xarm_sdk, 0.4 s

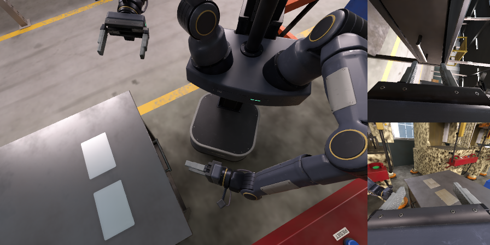R 265 -375 404, 96 23 -15, 25 -96 13, 110. L 472 -109 99, -3 -98 -21, -6 -21 98, 51. Camera 571 -55 761, -37 -19 -91, -31 95 -7
right.set_servo_cartesian([264.6, -374.5, 404.1, 138.2, -78.7, 56.0])
right.set_gripper_position(850)
left.set_servo_cartesian([472.4, -108.6, 98.6, 102.0, -3.2, -2.4])
left.set_gripper_position(394)

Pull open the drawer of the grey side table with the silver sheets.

right.set_servo_cartesian([264.6, -374.9, 404.0, 137.7, -78.7, 56.6])
left.set_servo_cartesian([479.5, -185.3, 50.1, 102.4, 10.5, 2.9])
left.set_gripper_position(355)
